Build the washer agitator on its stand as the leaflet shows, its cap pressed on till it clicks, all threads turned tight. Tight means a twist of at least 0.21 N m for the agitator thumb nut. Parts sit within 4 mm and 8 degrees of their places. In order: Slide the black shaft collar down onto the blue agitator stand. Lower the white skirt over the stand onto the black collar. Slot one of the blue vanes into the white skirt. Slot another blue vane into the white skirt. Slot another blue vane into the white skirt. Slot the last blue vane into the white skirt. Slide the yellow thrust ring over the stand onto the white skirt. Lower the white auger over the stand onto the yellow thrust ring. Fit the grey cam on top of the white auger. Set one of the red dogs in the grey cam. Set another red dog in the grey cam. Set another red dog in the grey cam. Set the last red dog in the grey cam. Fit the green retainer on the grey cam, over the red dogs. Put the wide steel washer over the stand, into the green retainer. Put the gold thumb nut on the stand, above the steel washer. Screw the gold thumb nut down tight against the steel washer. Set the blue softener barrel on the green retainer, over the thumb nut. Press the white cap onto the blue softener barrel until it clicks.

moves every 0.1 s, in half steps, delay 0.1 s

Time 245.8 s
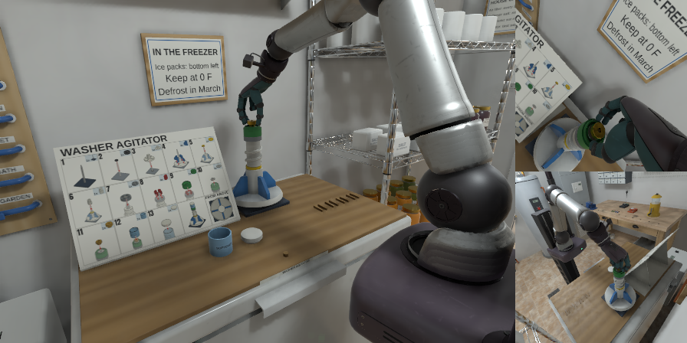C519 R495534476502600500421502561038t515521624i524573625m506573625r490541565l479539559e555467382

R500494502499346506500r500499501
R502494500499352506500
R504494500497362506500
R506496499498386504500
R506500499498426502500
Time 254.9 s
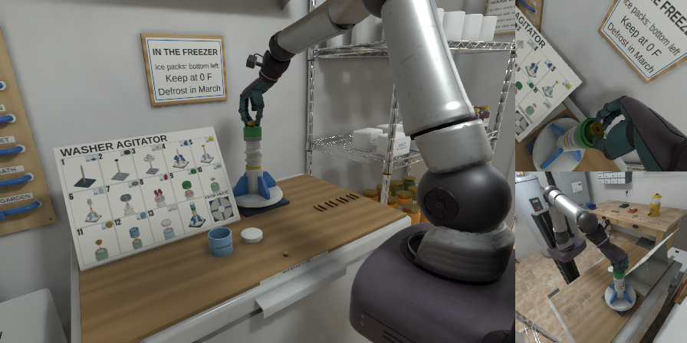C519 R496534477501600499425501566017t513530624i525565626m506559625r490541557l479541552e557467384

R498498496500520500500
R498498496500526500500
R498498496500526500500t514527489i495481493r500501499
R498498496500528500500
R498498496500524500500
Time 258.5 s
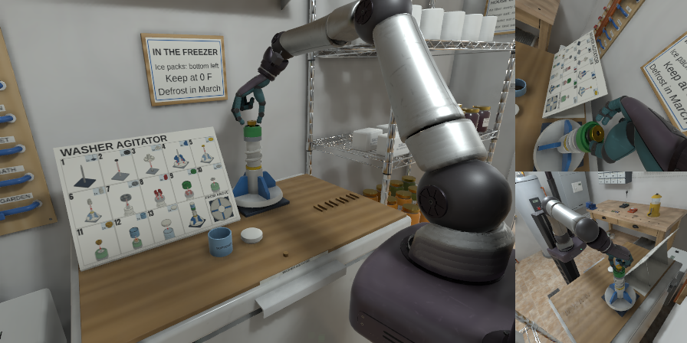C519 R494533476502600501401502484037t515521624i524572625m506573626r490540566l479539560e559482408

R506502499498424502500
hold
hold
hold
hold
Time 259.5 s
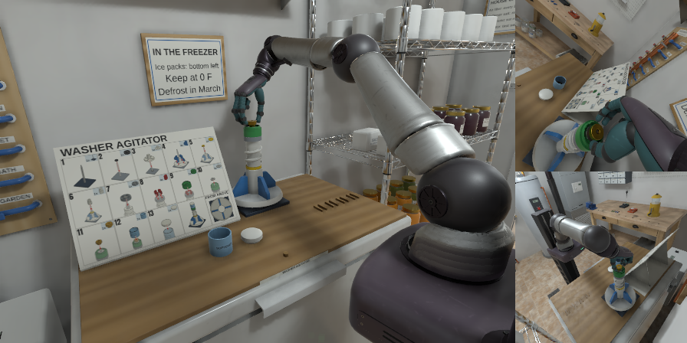C519 R495533476501600500416501445032t515523625i524569625m506570626r490540566l479539560e555494417

R500504498t500505500i500495500m500494500
Rt500500499i500495500m500494500
R502500496500508500500t500499500i500495500m500494500
R502500498500540500500t500499500m500494500
R502500498500576500500i500500499m500494500e530414429
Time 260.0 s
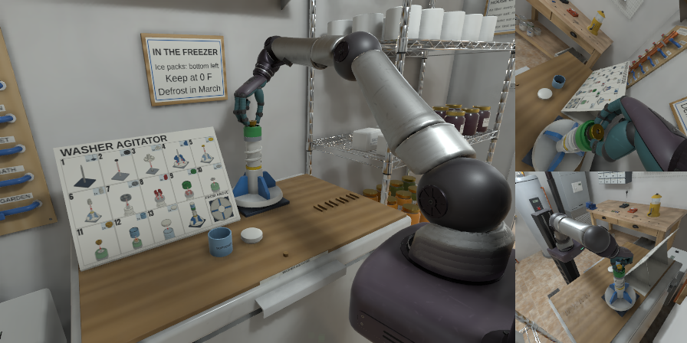C519 R494534476501600501415501447025t515523624i524564626m506562626r490540566l479539560e555493416

R504498498500612500500i500501500m500494500
R504498496500634500500t501508499i499496499m500497498l500500499
R506498497500646500500t503520495i499490497m500492495r500501498l500500497
R506500497502652500500t504530490i498485495m499487492r500500497l501500497
R508498499502650500500t504530490m499484492r500500497
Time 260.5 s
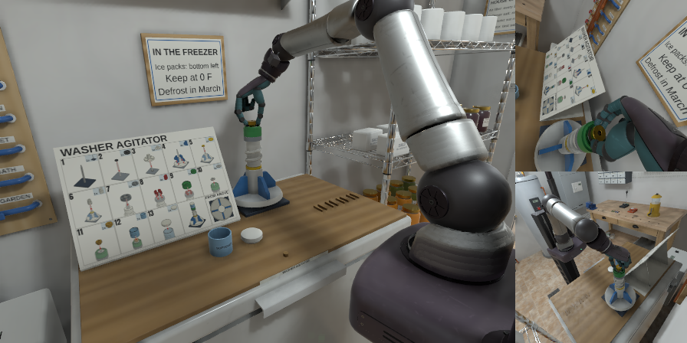C519 R494534476502600498402502521022t512525624i524560625m506563626r490540565l478539558e560474398

R506496499504642500500t508528491m499482491r500500497l501501498
R508496499504628500500t513526492i497488496r500500497l501500498
R506494497504600500500t516525492m499481491r500500497l500500498
R502498498500496500500t520524492r500500497l500500498
hold
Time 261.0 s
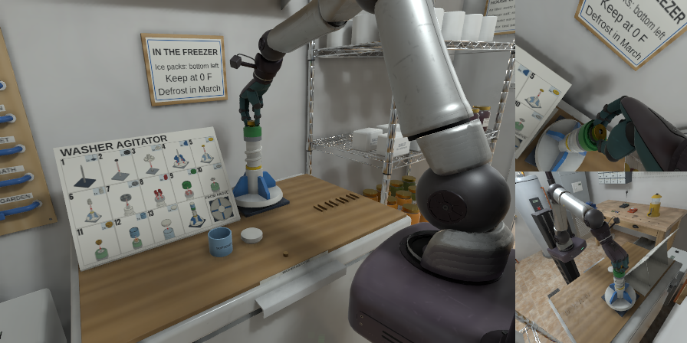C519 R494534476500600498451502587017t503529622i524559625m506564626r490540560l479540555e553466378

Rt522524492i497487495m499479490r500501497l500501498
hold
Rt519526491m499482491l500501498
Ri496485494r499501499
R501498494500506500500
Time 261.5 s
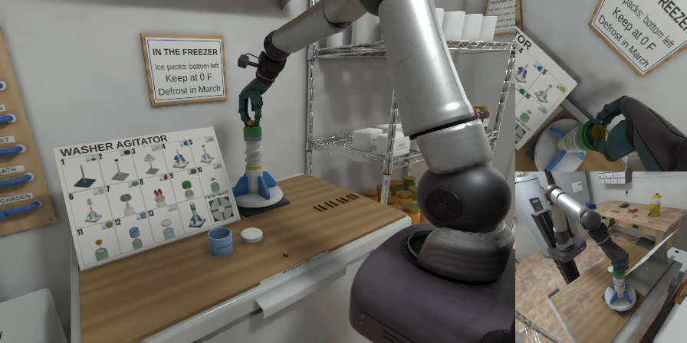C519 R495534477501600498435502576019t509527624i524561625m506562626r490541557l479541552e555467381

R500498496500514500500t519527490r499501499l500501499
R502498496500522500500
R500498498500498500500
R500498496
Rt520527490r500501499
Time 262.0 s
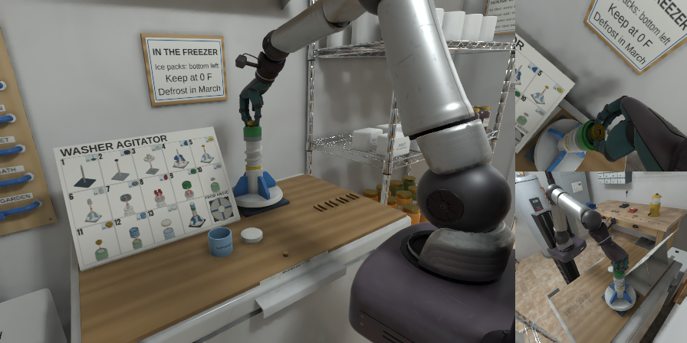C519 R495534477501600498438502578019t509527624i523561625m505561626r490542556l478542551e554466380

hold
hold
R500498498500500500500i497483494m501485493
hold
Ri497481492m501488494
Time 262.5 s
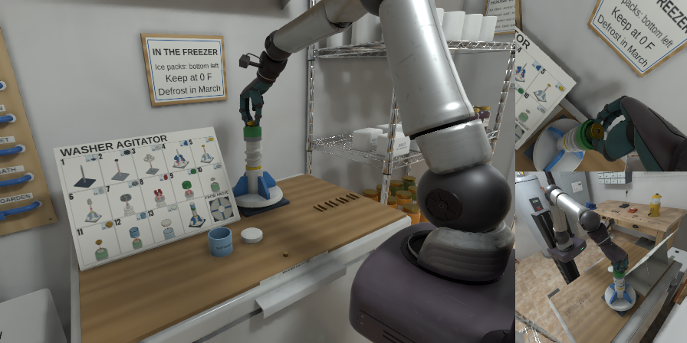C519 R496534478501600498434502575018t513527624i524563626m506558624r490543556l478542551e556467382

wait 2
R495498491t510517495i498488496m499493497
Rt502503500i499498500m500499500
R493498489t500498500i499502500m500502500
R493496489t501496500i499504500m500504500
R493480487t502493500i500508500m500510500r500499501l500499501
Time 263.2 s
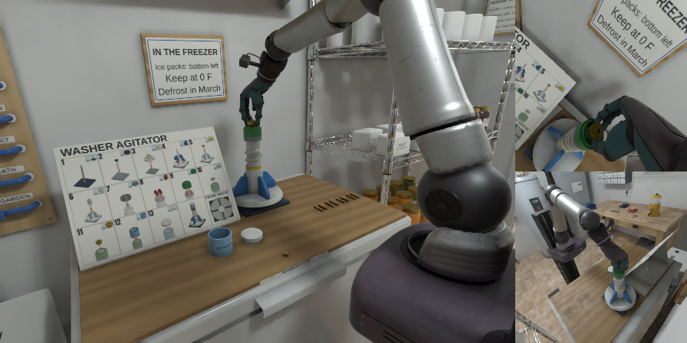C519 R496534477501600498435502576023t513525624i524565626m506560625r490543556l478542551e555467382

R492460481500502500500t502481499i500520499m500521499r500499502
R490454463500506500500t501480499i500521499m501529498r500500505l501498505
R485464436500512500500t501487500m500520500r500499504l501499503
R476494409500518500500i500506500m500508501r500499507l501499506
R470522390500522500500t500501501m500499501
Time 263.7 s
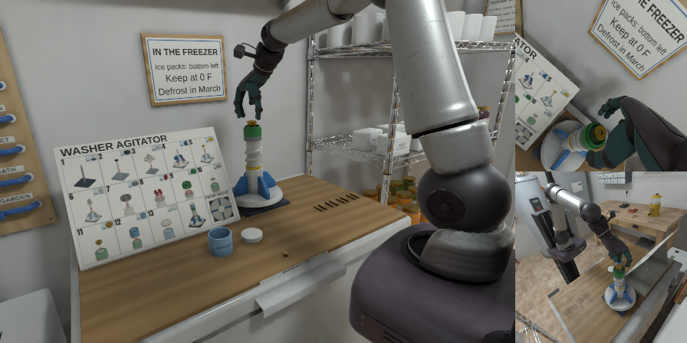C519 R493528471500600498438502578069t515505624i524588625m506590625r490541560l478540555e556465377

R469554384500524500500r500499505l500499504
R470576388502526500500t500501500i500499500r500500502
R473592394502526500500m500499500
R475598399502526500500
R475598399500524500500
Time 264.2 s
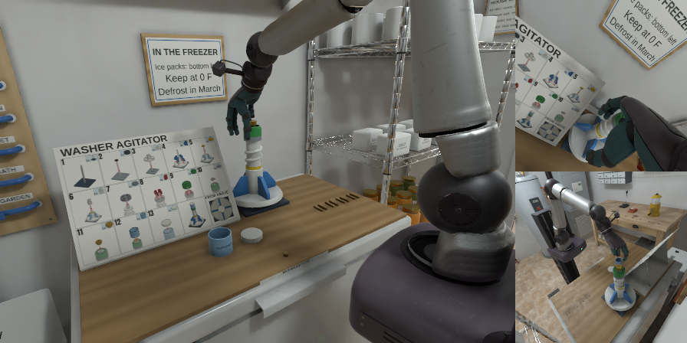C519 R487540449500600499452501588067t515506624i524588625m506588625r490540566l478539559e557461364

R473600398500524500500
R473600398500524500500
R473600398500526500500
R475598399500526500500
R475598399502526500500
